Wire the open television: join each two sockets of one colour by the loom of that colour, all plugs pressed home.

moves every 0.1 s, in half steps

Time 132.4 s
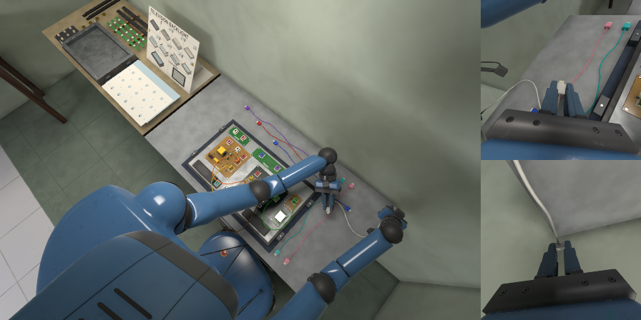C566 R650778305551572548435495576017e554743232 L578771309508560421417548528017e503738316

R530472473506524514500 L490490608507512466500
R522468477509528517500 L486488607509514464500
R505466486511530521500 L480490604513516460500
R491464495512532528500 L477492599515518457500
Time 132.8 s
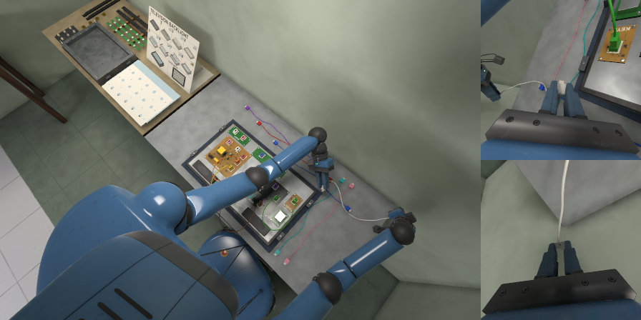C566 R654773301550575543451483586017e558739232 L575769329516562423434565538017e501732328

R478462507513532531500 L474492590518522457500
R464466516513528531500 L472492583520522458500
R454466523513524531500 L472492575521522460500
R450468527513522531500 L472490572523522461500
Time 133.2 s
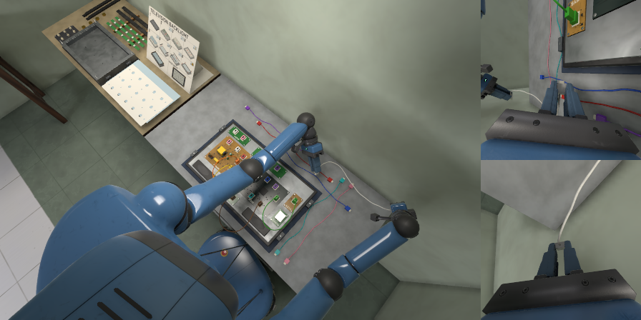C566 R647765304541581541477466591017e558736236 L570767348525566429465575557017e496730336

R445468530511518532500 L472488569523522461500
R440468532511516532500 L471488566524522459500
R436466534510516531500 L468486563525522461500
R432468535508516532500 L467484562527520462500
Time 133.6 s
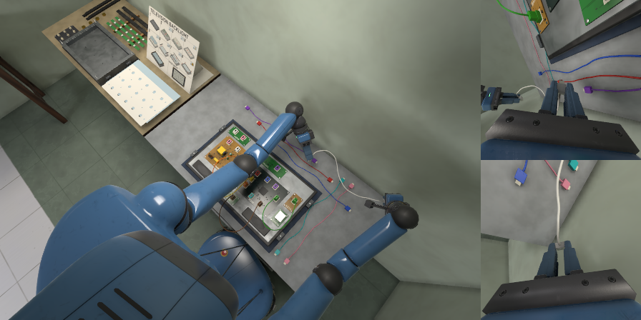C566 R634758311527586543499455589017e558734240 L563765363534569436498568573017e490731341

R429466535507516531500 L466480561527520462500
R429466535507514531500 L465480558525522464500
R436470531507512528500 L468480549521520468500
R446474526505510524500 L475482539519516474500
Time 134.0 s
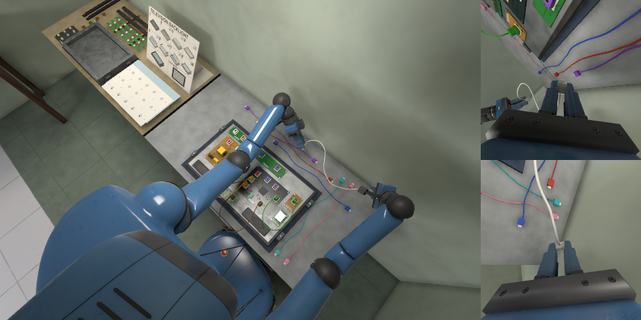C566 R617750319511588546521453585017e556731244 L555760377545570444529548583017e484732345

R458480519503508517500 L480486528516510480500
R472486512502506513500 L485490519512508487500
R486494506 L492494509507504493500
R496498502
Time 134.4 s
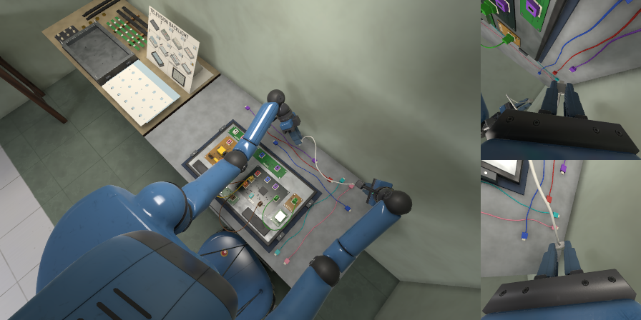C566 R612748322506588547528454584017e555730246 L553758381548570447537539585017e481733346

L500500500
R500498500
hold
hold
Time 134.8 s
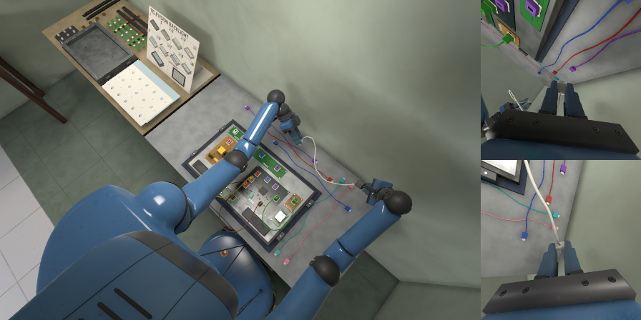C566 R612748322506588547528454584017e555730246 L553758381548570447537539585017e481733346

hold
B498503502
B494509506
B488518512
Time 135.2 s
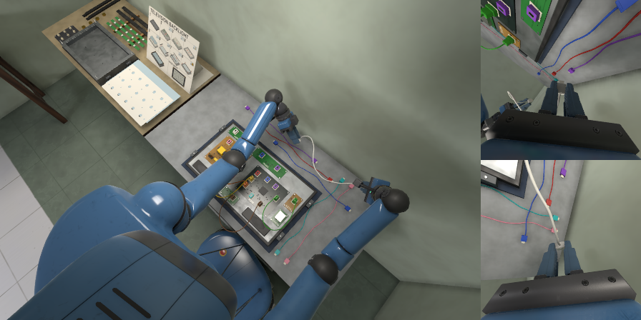C566 R609748325505588547527453584017e553730247 L549759382549570448535539585017e478733347

B483526518
B479532523
B475537526
B473540527
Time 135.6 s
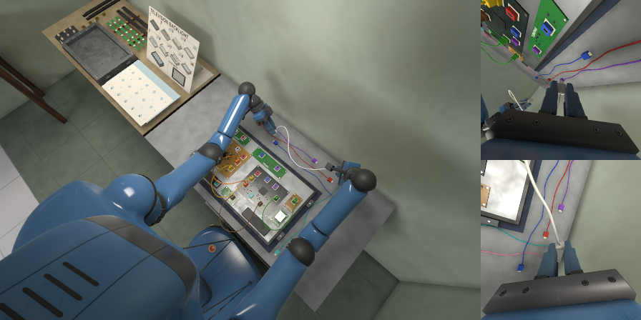C566 R584748343502588547521454586017e537730260 L520759396553570451529539587017e455733355

B473540527
B474538527
B476535525
B480531522
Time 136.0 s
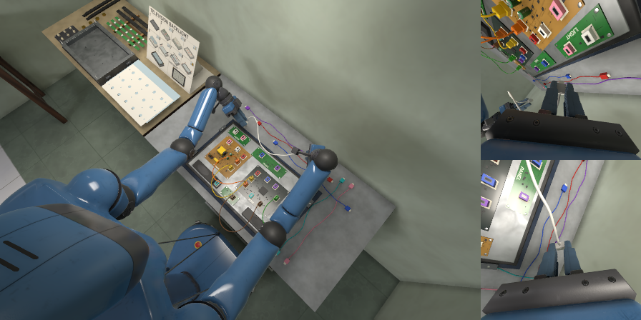C566 R559748359499588547514454587017e515730275 L491758407556569455523539589017e426733362

R503500497501500501500 B484525518
B489517512
B494509506
hold
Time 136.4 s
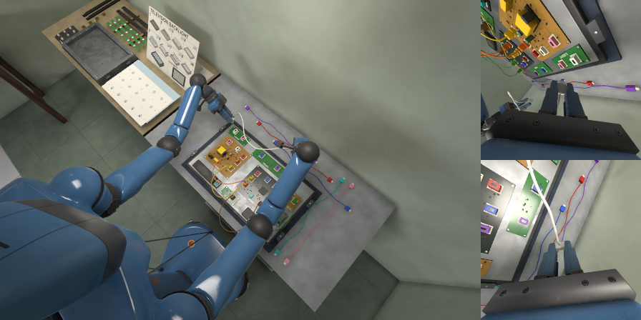C566 R544747367497588547511453588017e504731281 L474758413558569457519539590017e411733365

hold
hold
hold
hold
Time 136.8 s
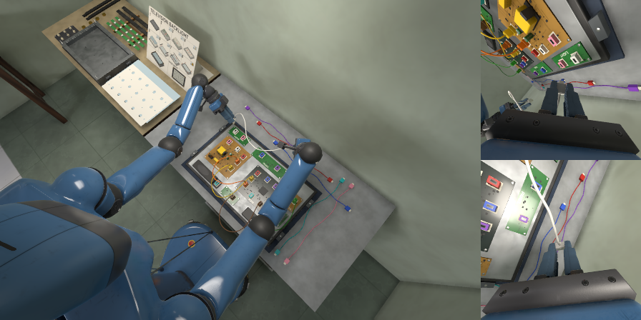C566 R545748366496588548511453588017e504731280 L476759412558570457519539590017e412733365

hold
hold
hold
hold
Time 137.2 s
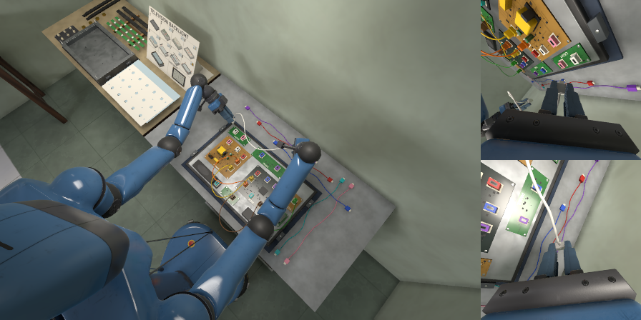C566 R545748367496588547511453588017e504731281 L475758413558570457519539590017e411733365

hold
hold
R479494505500502506500 L496492504507504495500
R457492512502506513500 L492486509512510490500
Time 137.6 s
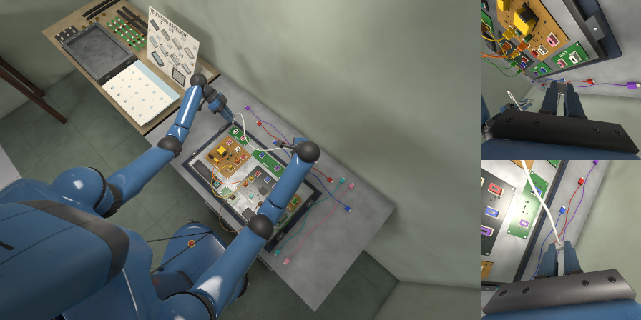C566 R542747367494588548514453587017e504731281 L475757413559570458522535591017e411733365

R434488515502508518500 L486480512519514485500
R417484519501510523500 L485476513526516481500
R403484519500512527500 L485474513530520479500
R395488520503512530500 L482474513530522479500
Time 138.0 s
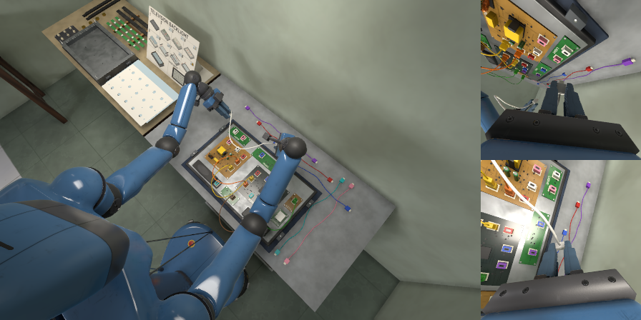C566 R523744372483585550529456585017e498733283 L471752416563569464539513591017e408734365

R395492517505512530500 L483474512530522479500
R393500513505514530500 L486478506530522479500
R394508508507516528500 L489484503529524480500
R397518505508516529500 L492490500528524482500
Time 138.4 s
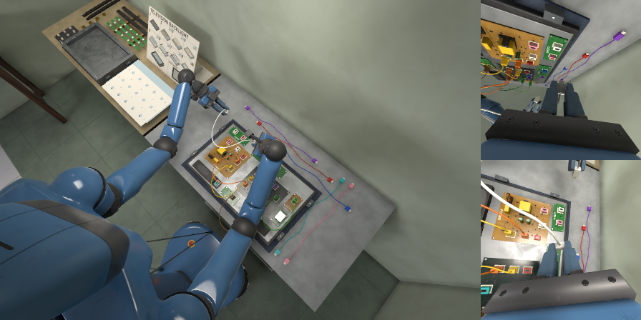C566 R502744374473579555546460580017e489741281 L469749418567566467552488584017e406736365

R405532508508520532500 L501510490525526488500
R418548514504522534500 L512530481521528492500
R443564526496520534500 L525554476506524503500
R467572535486516533500 L532568478491516513500
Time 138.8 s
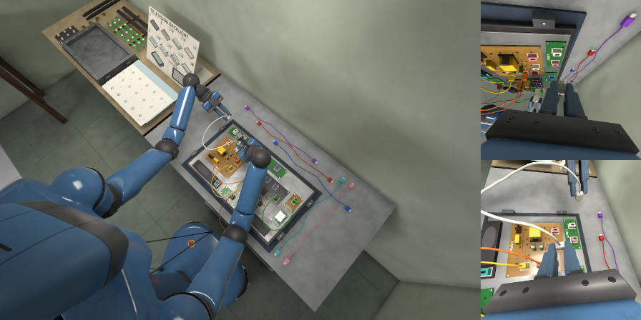C566 R484757379462569561568476570017e480749275 L472757414563567461568477570017e407737364

R484562535480508530500 L532560483481508521500
R494544527478502523500 L525542491478502523500
R498526517482498516500 L515526492484498520500
R498514509488498510500 L508516491489498515500
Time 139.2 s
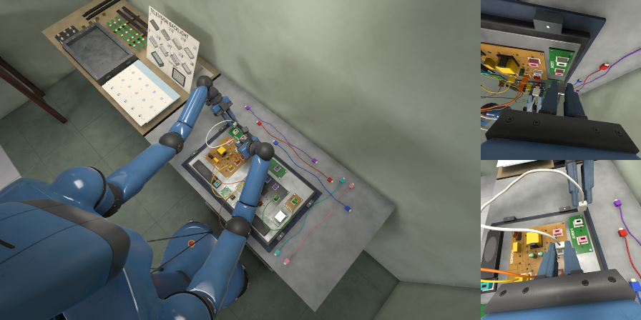C566 R482766385451570552571498571017e482743281 L477766411551570451571497570017e414729367

R499504501493500505500 L504506493493498507500
L500498497
R500498500
hold
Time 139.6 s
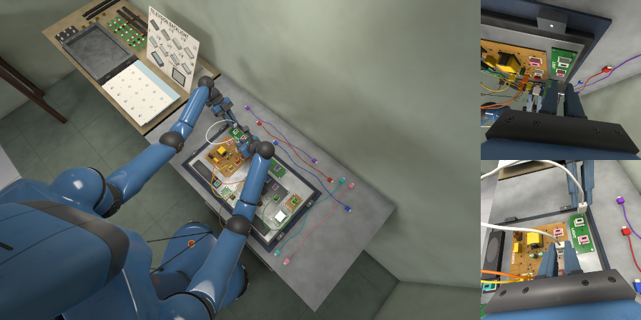C566 R482766385450571550571500570017e483742282 L477766411550570450571500571017e415727367

hold
hold
hold
hold
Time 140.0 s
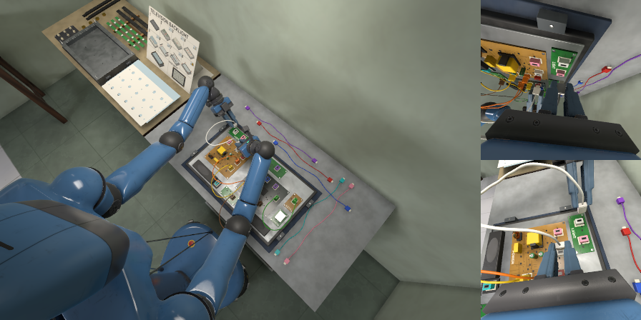C566 R482766385450571550571500570017e483742282 L477766411550570449571500571017e415727367

hold
L499500501
hold
hold
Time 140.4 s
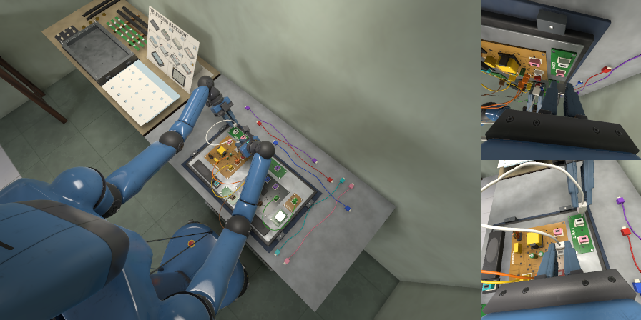C566 R482766385450571550571500570017e483742282 L477766411550570449571500571017e415727368

hold
hold
R494516495 L499516499501500501500
R490532490499500501500 L497534497
R493534493 L499536499
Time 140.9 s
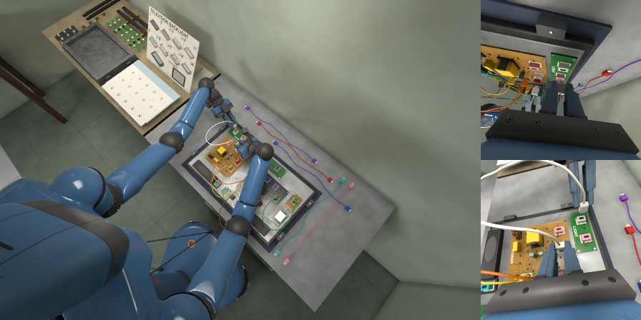C566 R481770384450571550571500570017e482743281 L477770411550570450571500571017e415728367

R497528497 L499530501
R499522499 L499520501
R500514500 L499512499
R500508500 L499508499
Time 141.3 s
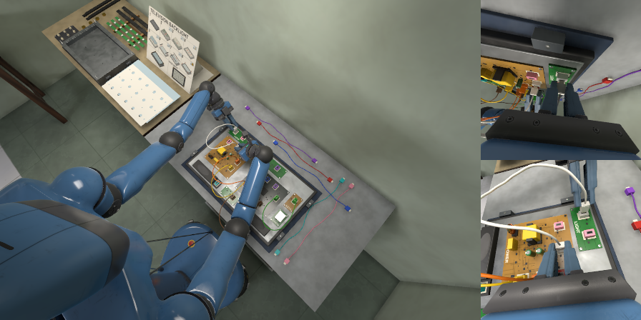C566 R481774384450571550571501570017e482744280 L476775411550571450571500571017e415727367

R500508500 L500508500
R500508500
hold
hold
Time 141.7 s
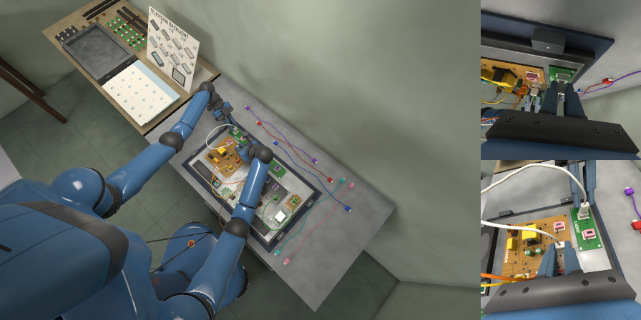C566 R481775384450570551571500570017e482744280 L476775411550570450571500571017e415727368

hold
hold
R500512500 L500512500
R500518500 L500516500
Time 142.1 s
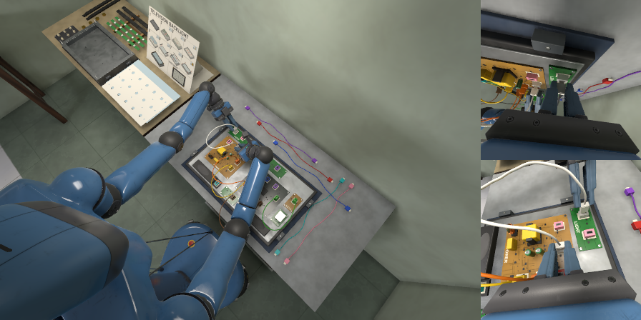C566 R481775384450570551571500570017e482744280 L476775411551570450571499571017e415727368

R499522501 L500522500
R499528501 L501526499
R499530501 L501532499
R499534501 L501536499
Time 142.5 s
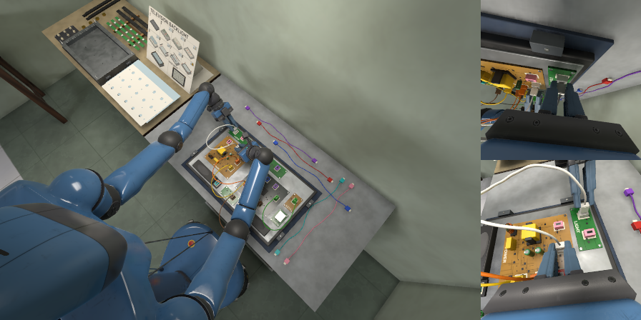C566 R481775383450569552571499570017e482745280 L476776411552570451570498571017e415726368

hold
hold
R497524500 L501522499
R497520500 L501518499
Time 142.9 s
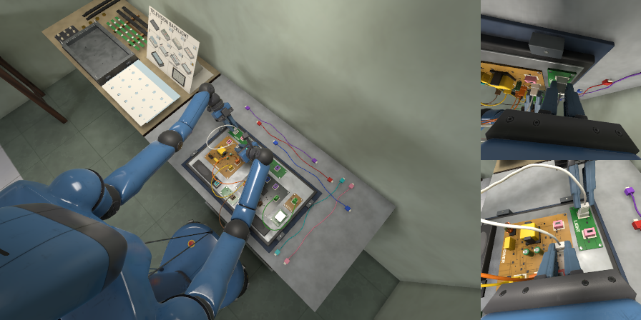C566 R481776384450569552571499570017e482745280 L476777411552570450570499571017e415726369

R497516500 L500514500
R499512499 L500512500
L500510500
hold
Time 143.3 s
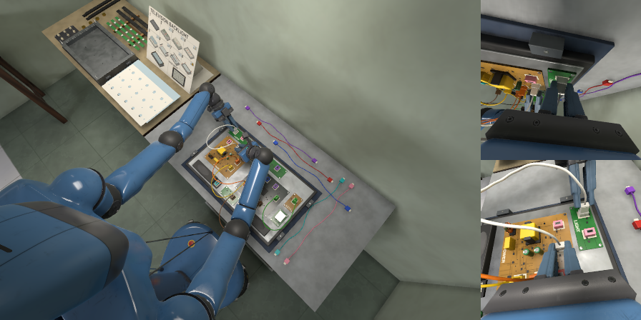C566 R481776384450570551571500570017e482745280 L476777411551570450571499571017e415726368

hold
R499506499 L500506500
R499502499497498500510 L499502499501500501510
R500502497497498500508 L499500499501500501508
hold
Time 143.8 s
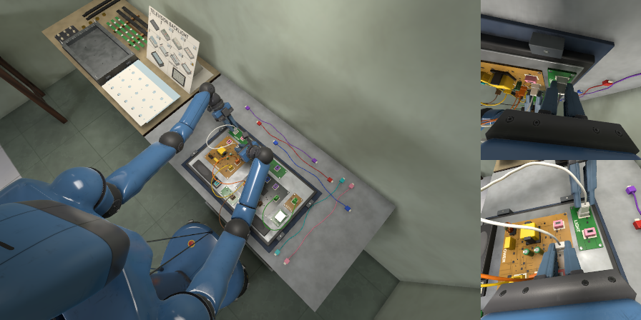C566 R481776384449570550571500571017e482745280 L476777411551570450571499571017e415728367

R499500499
hold
hold
hold
hold
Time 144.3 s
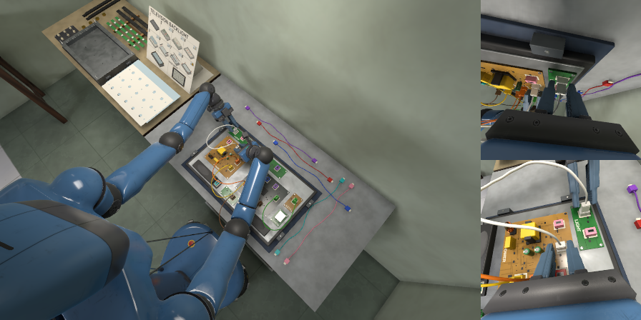C566 R481777383449570550571501571025e482745280 L476777411550571450571500571025e415728367

hold
R511484488 L489484512
R525464476 L477466525499500501500
R538448465499498501500 L465446535496494504500
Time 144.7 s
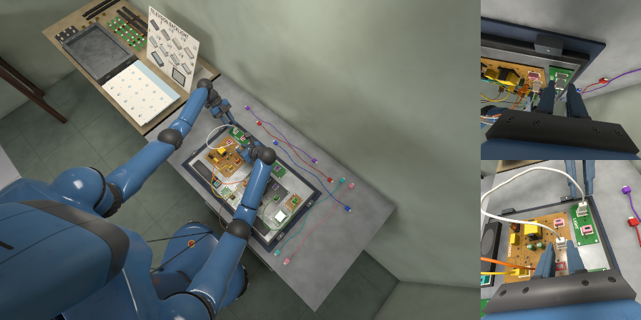C566 R484771380449571550571501571025e483745279 L473772415550571450570501571025e414725370

R544434456497494503500 L455434543492486509500
R549420453497490503500 L450424549488480513500
R555414455497490503503 L454420547486476515503
R569418463497492500500 L462434541489474517500
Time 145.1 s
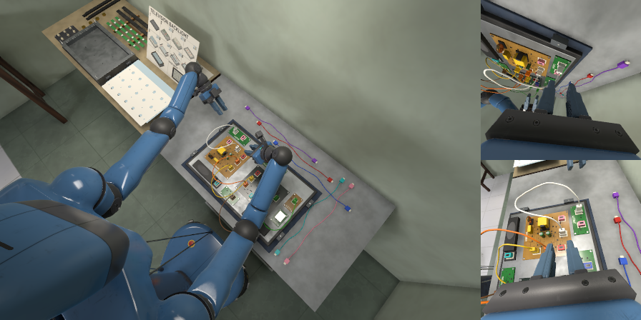C566 R496754370445570545566503575025e490743278 L463755425551571452557514581025e409714376

R582426473497494497500 L472454534492472520500
R595442479495498493500 L483474528494472521500
R605462480494502492500 L487488523494472521500
R612482479492506488500 L488498519495472523500
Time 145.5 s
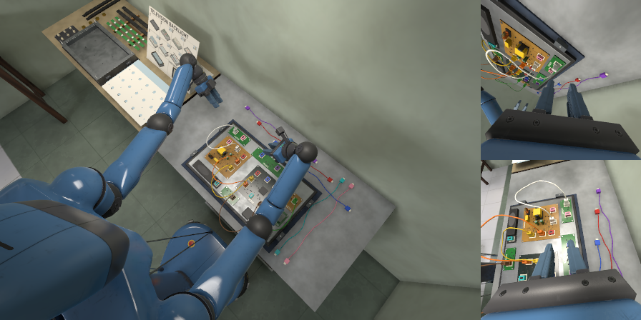C566 R518743365449575542566503575028e503732281 L459750431548577459535526590028e408710379

R615500476490508485500 L489504517498472526500
R615514470487510482500 L492508514498472526500
R612524465484512479500 L493512513500472524500
R609532456482512478500 L493516510501472525500
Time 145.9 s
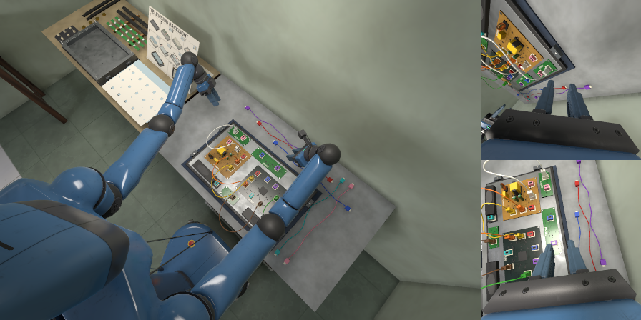C566 R543747358463585537572501569028e513722280 L457753434540586468509531595028e409711378

R604536446481512477500 L492518509500472527500
R598538435479512475500 L493518507501472528500
R592542427475512474500 L493518507502470527500
R582546418474514476500 L492520506504470528500
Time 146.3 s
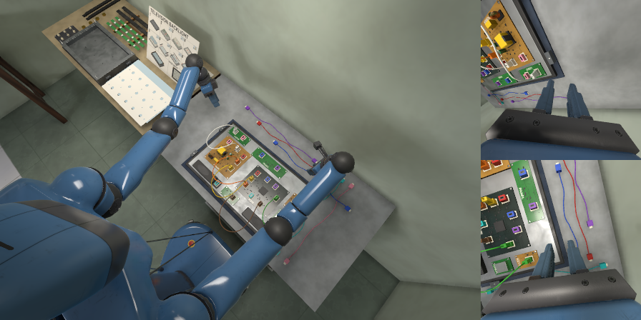C566 R564756343482595524578500563028e518719276 L455757436528593477481529594028e412714376

R570548412472514477500 L492520506504472528500
R557552403469514477500 L492520506504472528500
R543552401469514477500 L490518505505472530500
R529548410472512480500 L490516502505476527500
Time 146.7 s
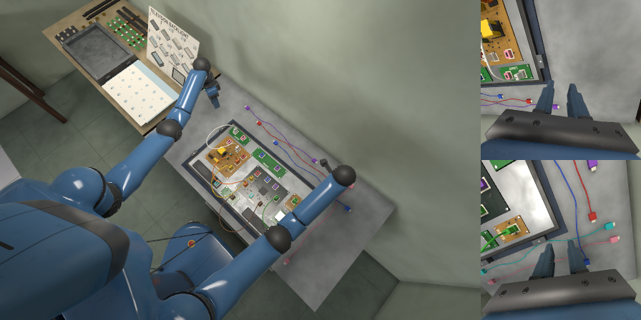C566 R576767322499600503584499554028e518727270 L453761437511598485456519588028e416715374

R518540421475510483500 L492514500505478521500
R508530439481508488500 L494510500505482515500
R503520456486506492500 L494506500505488513500
R502510477
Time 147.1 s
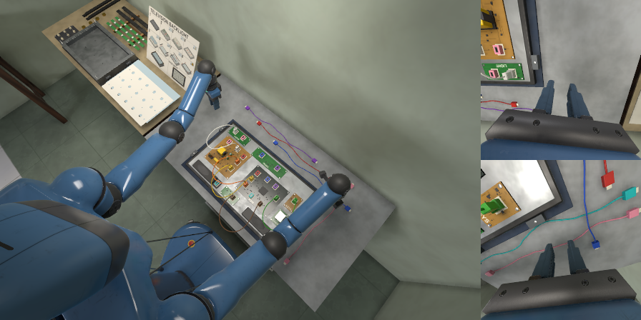C566 R578773310507599490587499550028e515735266 L452763437501599489445510583028e418715372

L500502500
hold
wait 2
R499498499
B501500500
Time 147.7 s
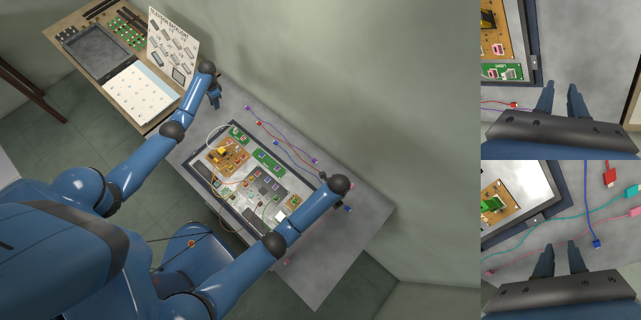C566 R578773310507599490587499550028e514736266 L452764438501599489445510583028e418715372

B505500500
B510500500
B515500500
B519500500
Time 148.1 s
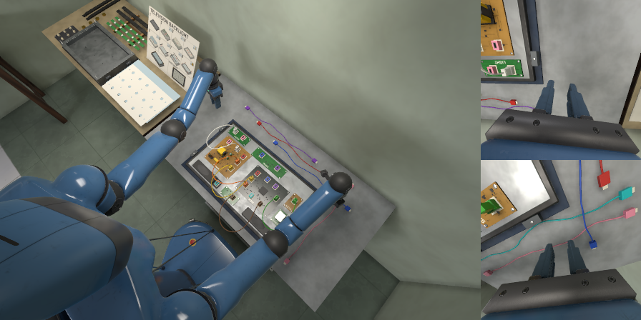C566 R580773312507599490587499550028e517736269 L455763440501599489445510583028e421715375

B523500501
B526500501
B527501500
B527501500
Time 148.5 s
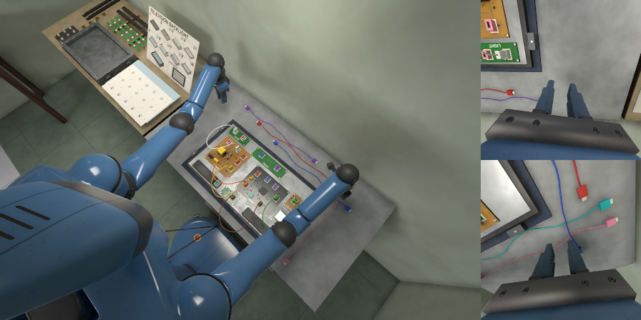C566 R588773320507599490587499550028e525736277 L462764448501599489445510583028e429715383

B527500500
B526500500
B523500500
B520500500
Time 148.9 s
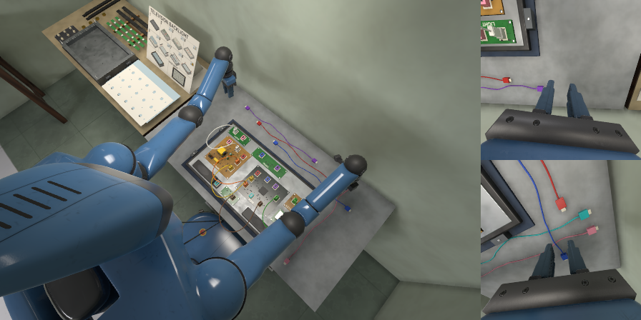C566 R596773329507599490587499550028e533736285 L471764456501599488445510583028e437715391

B516500500
B511500500
B506500500
L497496497
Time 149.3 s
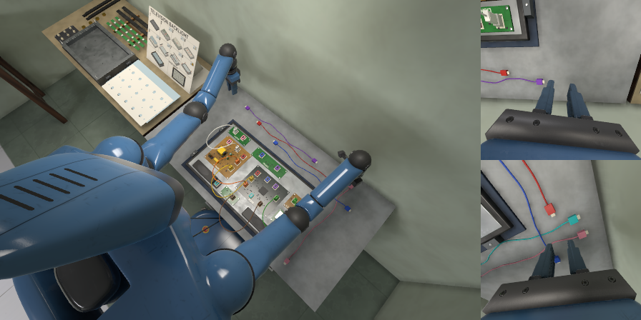C566 R600773332507599490587499550028e537736289 L474764460501599488445510583028e440715395

hold
R499498499
hold
hold
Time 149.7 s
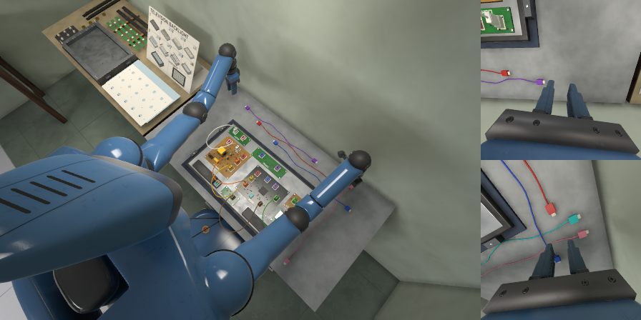C566 R600773332507599490587499550028e537736289 L474763460501599489445510583028e440715395

R494504503493498496500 L500506500503494508500
R489508503483496492500 L499512501508486515500
R482510508474496490500 L497518500512478522500
R478510512470494486500 L496524499515472528500
